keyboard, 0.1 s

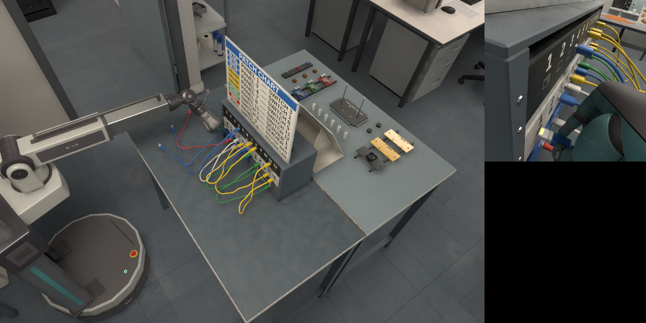R -98 1270 1138, 37 90 22, 57 -3 -82, 0, tips 13 38 121, 16 62 122, 7 33 70, -8 28 64, -17 31 56. Base. Camera 1400, 0 80 59, 100 0 0

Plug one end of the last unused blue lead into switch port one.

-
